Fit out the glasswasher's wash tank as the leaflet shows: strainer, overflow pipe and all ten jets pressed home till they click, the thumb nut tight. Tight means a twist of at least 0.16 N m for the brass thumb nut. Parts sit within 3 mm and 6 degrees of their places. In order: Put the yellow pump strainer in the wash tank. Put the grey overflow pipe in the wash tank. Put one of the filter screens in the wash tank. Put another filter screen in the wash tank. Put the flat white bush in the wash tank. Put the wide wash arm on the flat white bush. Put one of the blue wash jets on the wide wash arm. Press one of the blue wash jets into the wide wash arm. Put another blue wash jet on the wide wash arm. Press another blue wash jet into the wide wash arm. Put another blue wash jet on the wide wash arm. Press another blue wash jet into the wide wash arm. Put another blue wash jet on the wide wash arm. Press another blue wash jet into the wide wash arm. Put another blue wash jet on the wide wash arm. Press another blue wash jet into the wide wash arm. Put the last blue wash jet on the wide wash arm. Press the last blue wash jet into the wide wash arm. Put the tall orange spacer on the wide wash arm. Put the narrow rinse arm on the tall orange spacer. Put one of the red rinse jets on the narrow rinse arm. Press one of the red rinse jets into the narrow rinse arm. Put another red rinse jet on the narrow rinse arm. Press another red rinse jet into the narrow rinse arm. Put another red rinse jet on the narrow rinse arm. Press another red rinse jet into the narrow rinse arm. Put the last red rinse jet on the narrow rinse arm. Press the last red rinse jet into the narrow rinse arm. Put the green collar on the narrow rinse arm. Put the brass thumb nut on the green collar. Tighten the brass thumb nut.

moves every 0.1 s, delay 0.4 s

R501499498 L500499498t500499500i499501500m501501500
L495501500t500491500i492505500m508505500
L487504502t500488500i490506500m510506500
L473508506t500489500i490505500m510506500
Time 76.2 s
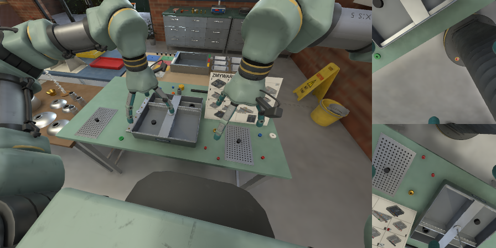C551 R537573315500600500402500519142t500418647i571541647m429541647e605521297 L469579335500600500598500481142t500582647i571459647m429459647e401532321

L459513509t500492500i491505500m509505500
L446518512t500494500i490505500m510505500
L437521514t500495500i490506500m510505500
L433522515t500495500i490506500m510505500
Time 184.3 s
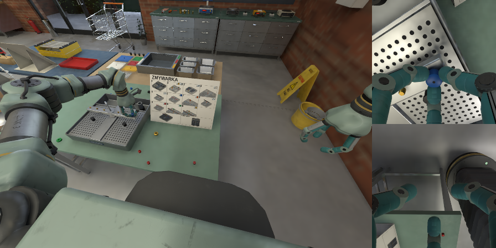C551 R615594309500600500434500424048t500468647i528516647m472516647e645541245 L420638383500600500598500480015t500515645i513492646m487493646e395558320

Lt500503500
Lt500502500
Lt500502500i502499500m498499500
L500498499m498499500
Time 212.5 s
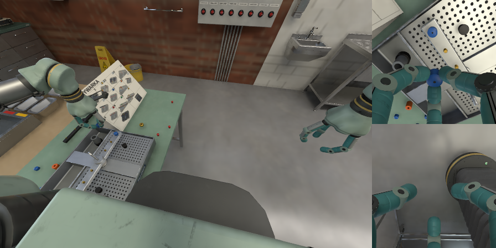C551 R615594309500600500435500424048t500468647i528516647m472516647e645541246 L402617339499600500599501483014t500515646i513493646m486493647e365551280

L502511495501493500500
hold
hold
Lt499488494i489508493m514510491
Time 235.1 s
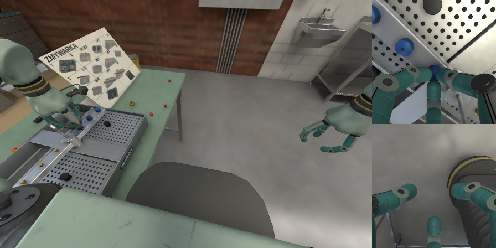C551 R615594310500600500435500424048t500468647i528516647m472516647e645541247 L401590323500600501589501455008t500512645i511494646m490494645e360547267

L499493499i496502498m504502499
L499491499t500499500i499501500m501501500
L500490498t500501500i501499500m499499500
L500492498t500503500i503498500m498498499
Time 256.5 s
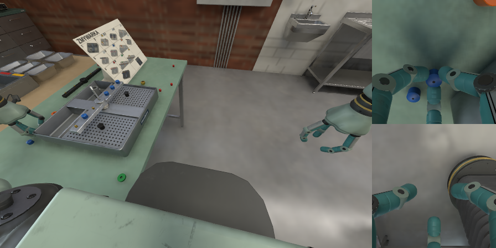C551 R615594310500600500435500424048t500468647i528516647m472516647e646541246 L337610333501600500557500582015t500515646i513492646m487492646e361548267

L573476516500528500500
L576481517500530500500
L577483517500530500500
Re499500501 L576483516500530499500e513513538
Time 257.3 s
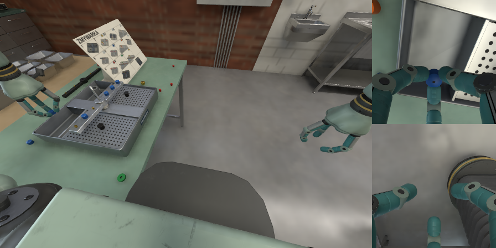C551 R615594310500600500435500424048t500468647i528516647m472516647e645541246 L372589341500600500588500547015t500515646i513492646m487492646e364553277

L541489508500516500500e513491524
L529492505500511499500e510492518
L517495503500507499500
Lt500489494m512508493
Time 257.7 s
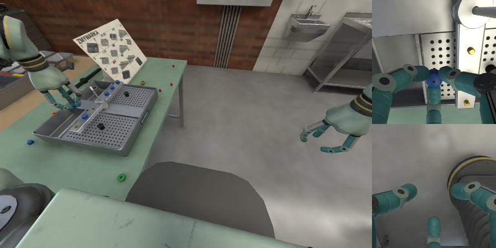C551 R615594309500600500435500424048t500468647i528516647m472516647e645540246 L393584346500600500598500520014t500515646i513493646m487492646e368552288

hold
hold
hold
L500504498
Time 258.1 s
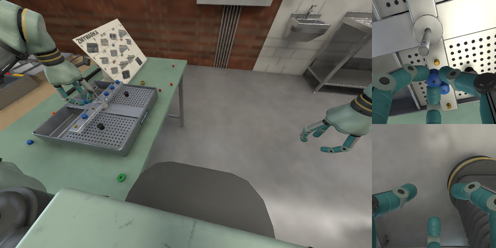C551 R615594309500600500435500424048t500468647i528516647m472516647e645540246 L402582348500600499600500508014t500515646i513493646m487492646e370550292

L500510498
L500516498501500501500
L500518499e499505497
Re500503502 L500516499e498503497
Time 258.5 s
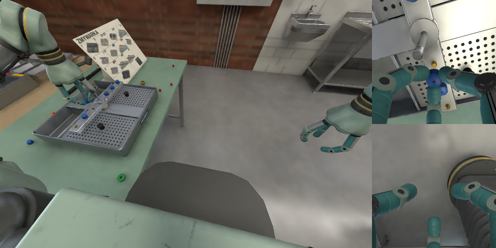C551 R615593309500600500435500424048t500468647i528516647m472516647e645540246 L402582349501600499600499507015t500515646i513493646m487492646e370550292

L500513499
L500510499
L501506499
hold
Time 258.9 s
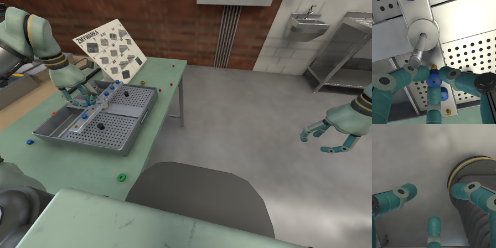C551 R615594309500600500435500424048t500468647i528516647m472516647e645540246 L402587348500600500600500507015t500515646i513493646m487492646e370552291

L500501499
L500500499
hold
hold
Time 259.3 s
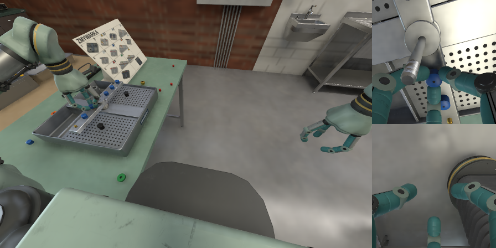C551 R615593309500600500434500424048t500468647i528516647m472516647e645540246 L402590349500600500600500507014t500515646i513493646m487492646e369552290

Lt500491496i490507494m509505495
Lt500497499i496502499m503502499
Lt500501500i501500500m499500500
Lt500502500i502499500m499499500
Lt500503500i503499500m498499500
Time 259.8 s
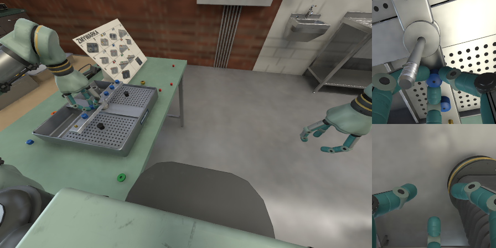C551 R615593309500600500434500424048t500468647i528516647m472516647e645540246 L402590349500600500600500507015t500515646i513493646m487492646e369552290

Lt500503500i503499500m497498500
Li503499500
Lt500502500i502499500
Lt500502500i502498500
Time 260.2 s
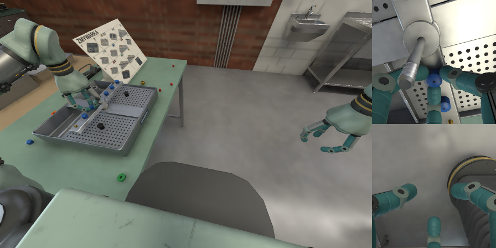C551 R615593309500600500435500424048t500468647i528516647m472516647e645540246 L402590349500600500600500507019t500518646i515492646m485491646e369552290

Lm499499500
hold
L500495498
L500492498t500496500i497502500m503502500
L500489498t500495500i496502500m504502500
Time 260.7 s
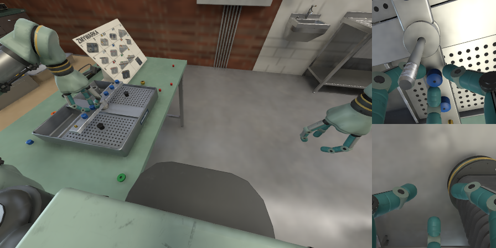C551 R615593309500600500435500424048t500468647i528516647m472516647e645540246 L402590349500600500600500507027t500521646i518489646m482489646e369552290

L500490498i496502500m504502500
L500492499t500495500i496502500m504502500
Lt500495500i496503500m504503500
L500499499t500498500i498501500m502501500
L500502499t500497499i495503498m505503498
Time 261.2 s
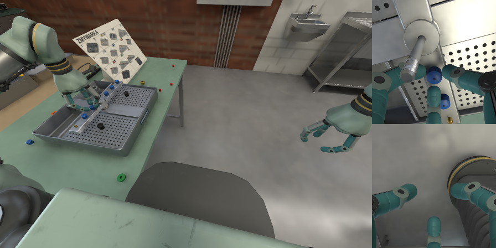C551 R615593309500600500435500424048t500468647i528516647m472516647e645540246 L402589348500600500600500507021t500518646i516491647m484491646e369551290

L500506499t500499500i498501500m502501500
L500509499t500496499i495503498m505503498
L500511499t500493497i492505496m508505496
L500511499t500496498i495503497m506503497
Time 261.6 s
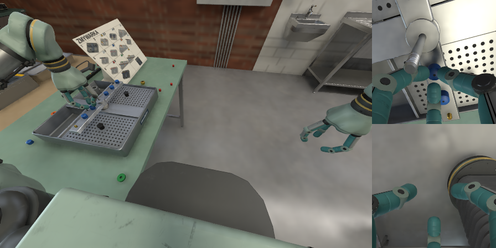C551 R615593309500600500435500424048t500468647i528516647m472516647e645540246 L402587348500600500600500507012t500513646i513493647m488493646e369551290

L500511499m505503497
L499510500
L499505500
L499501500
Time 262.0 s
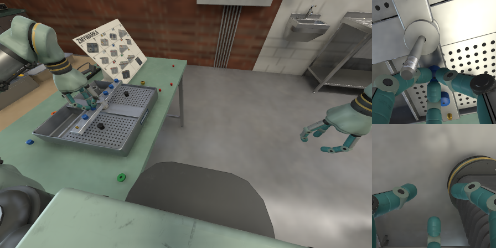C551 R615593310500600500435500424048t500468647i528516647m472516647e645541246 L402589348500600501600500507007t500511646i510494645m489494646e369552290

L498497500
L498493499t500498499i497502498m504502498
L499491499t500499500i499501500m502501500
L499490499t500501500i501499500m499500500
